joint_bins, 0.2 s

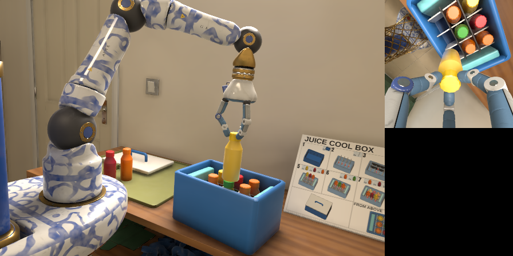R joints -3 25 -62 94 20 77 5, 362 -301 319, -7 1 -100, 39 -92 -4, 27, tips 0 -20 146, 19 12 146, -18 11 146. Torso joints 585. Base. Camera -398 -620 493, 84 51 -20, 53 -85 6

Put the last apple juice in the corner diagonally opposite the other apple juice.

139 133 131 122 132 130 121 22 128 128 128 128 128 128 128 128 128 128 128 128 128
